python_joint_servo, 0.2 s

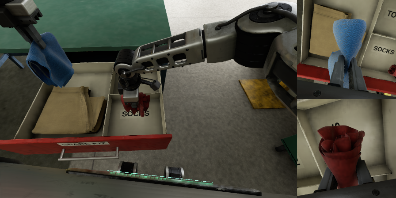R joints 86 -6 -114 80 -92 66 -9, 384 93 185, 4 0 -100, -99 -13 -4, 29. L joints 114 68 -110 93 -81 92 32, 444 393 386, 0 0 -100, 14 -99 0, 10. Torso joints 363. Base. Head 6 57. Camera 109 7 641, 54 5 -84, 10 -100 0
right.servo_j([1.506, -0.112, -1.984, 1.395, -1.606, 1.155, -0.166])
right.gripper.move(0.029)
left.servo_j([1.991, 1.179, -1.923, 1.615, -1.411, 1.602, 0.554])
left.gripper.move(0.010)
torso.move(0.363)
base.move(0.000, 0.000, 0.000)
head.move(0.098, 0.999)

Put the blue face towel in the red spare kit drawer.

right.servo_j([1.475, -0.131, -2.011, 1.343, -1.649, 1.118, -0.166])
right.gripper.move(0.028)
left.servo_j([1.991, 1.179, -1.923, 1.615, -1.411, 1.602, 0.549])
left.gripper.move(0.006)
